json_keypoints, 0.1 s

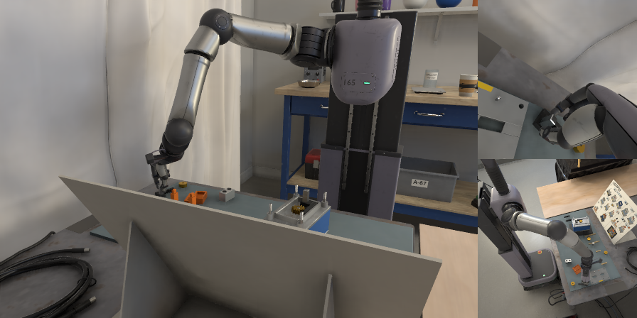R 395 -470 770, 0 0 -100, -40 -92 0, 10, tips 12 24 105, 13 56 105, 6 36 62, -8 34 55. Base. Camera 1101 138 1146, -85 -43 -31, -45 89 0
{"arm": {"points": [395.2, -469.6, 890.4, 401.1, -455.9, 770.4, 389.2, -483.4, 770.4], "thumb": [12.3, 23.5, 104.5], "index": [12.7, 55.6, 105.1], "middle": [5.6, 36.5, 62.0], "ring": [-8.3, 33.9, 55.0]}, "base": [0.0, 0.0, 0.000]}

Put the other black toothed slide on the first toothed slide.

{"arm": {"points": [395.1, -469.8, 890.3, 399.6, -459.2, 770.3, 390.5, -480.4, 770.3], "thumb": [12.4, 28.0, 104.5], "index": [12.7, 52.1, 105.1], "middle": [5.6, 36.5, 61.6], "ring": [-8.3, 33.9, 55.1]}, "base": [-0.1, 0.1, 0.000]}
